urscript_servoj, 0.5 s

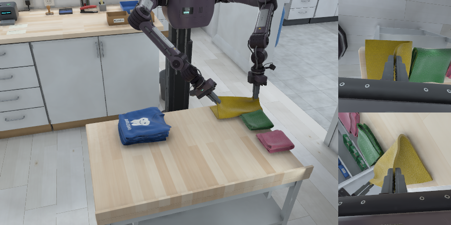R joints 86 28 -125 76 -6 12 5, 626 -18 872, 33 65 -68, -46 -52 -72, 3. L joints 94 24 -121 67 -57 7 47, 628 192 876, 17 0 -99, 99 1 17, 3. Torso joints 762. Base. Camera 1842 -619 1713, -79 23 -56, 27 96 2
servoj([1.5093, 0.4858, -2.1785, 1.3321, -0.1113, 0.2077, 0.0927]) # right
rq_move(249) # right
servoj([1.6398, 0.4205, -2.1045, 1.1665, -1.0004, 0.1273, 0.8174]) # left
rq_move(247) # left
set_torso([0.762])
set_base([0.000, 0.000, 0.0000])

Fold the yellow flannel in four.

servoj([1.4587, 0.5110, -2.1739, 1.4597, -0.0887, -0.0781, -0.2403]) # right
rq_move(255) # right
servoj([1.5967, 0.4105, -2.1126, 1.1520, -1.0010, 0.1454, 0.8187]) # left
rq_move(255) # left
set_torso([0.763])
set_base([0.000, 0.000, -0.0002])
